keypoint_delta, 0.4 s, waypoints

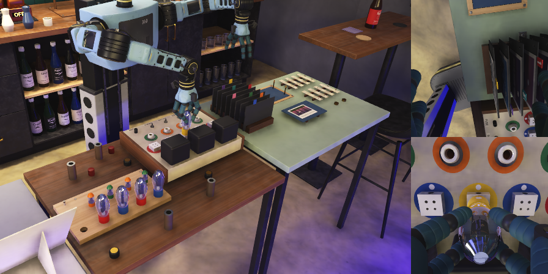R -24 790 1370, 3 100 0, 75 -3 66, 15, tips 20 -14 128, 19 17 130, -19 17 130, -19 -16 130. L 194 647 1768, 0 100 0, 54 0 -84, 112, tips 19 66 131, 19 -66 131, -19 -66 131, -19 66 131. Base. Camera 952, 4 54 84, 100 -7 0

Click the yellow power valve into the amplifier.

R501498499510499510488500490t498534476i500451453m500451452r500549452 L502500499 B500500500
